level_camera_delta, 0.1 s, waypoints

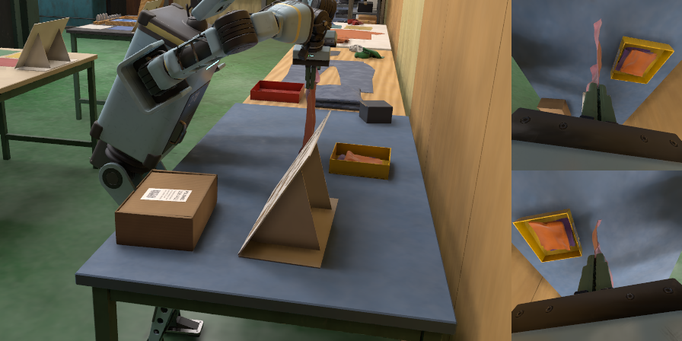R 184 380 1853, 4 97 23, -99 0 16, 2. L 224 357 2054, -8 92 -39, 96 -4 -29, 2. Base. Camera 662, 1 34 94, 100 -3 0

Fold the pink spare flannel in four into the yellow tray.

R503493486489502502498 L502516490498488506503 B500500500
